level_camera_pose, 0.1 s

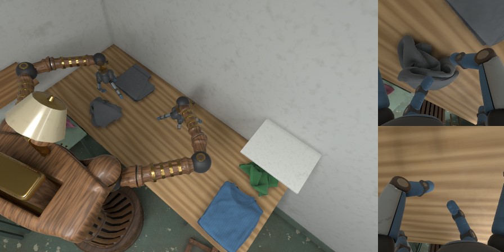R 21 1554 916, -5 99 14, -3 14 -99, 44, tips 0 -32 179, 146 0 157, -1 32 179, -143 0 160. L -499 1540 1177, 1 100 -1, 69 0 73, 55, tips 0 37 179, 146 0 157, 0 -38 179, -146 0 157. Base. Camera 2520, 5 87 49, 100 -6 0
R505889479495599514497514401044t500500500i500500500m500500500r500500500 L375885544501600499569500573055t500500500i500500500m500500500r500500500 B500500500

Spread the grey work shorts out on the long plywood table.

Rr496500497 L373884549500600500575500566055t500501500
